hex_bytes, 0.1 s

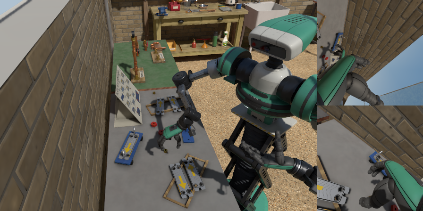R 40 890 876, -2 100 1, -100 -2 -7, 66, tips 15 6 125, 24 87 125, 6 87 126, -10 40 66, -21 39 60. L 337 580 596, -45 -77 46, 84 -54 -8, 96, tips 15 12 123, 21 -106 124, 4 -106 125, -13 -107 122, -28 -104 102. Base. Camera 1028, -1 58 81, 100 2 0

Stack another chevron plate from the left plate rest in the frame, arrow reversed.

89770E8007FC8017A24F1800800800800800800800800800800800800800800800800800800800800800000800800800800800800800800800800800800800800800800800800
